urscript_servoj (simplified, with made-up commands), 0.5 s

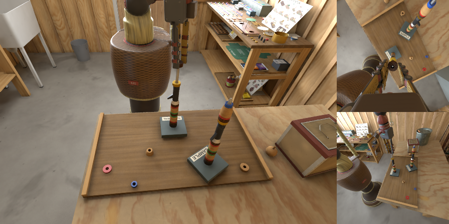R joints -29 9 10 103 4 55 -53, 487 279 348, 0 7 -100, 98 -17 -1, 30. Torso joints 265. Camera 1018 332 622, -72 -10 -69, -18 98 4
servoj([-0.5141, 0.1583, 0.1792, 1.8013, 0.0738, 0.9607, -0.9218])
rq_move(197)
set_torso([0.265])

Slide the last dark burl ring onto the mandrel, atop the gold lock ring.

servoj([-0.5133, 0.1949, 0.2380, 1.8326, 0.0804, 0.8337, -0.9341])
rq_move(206)
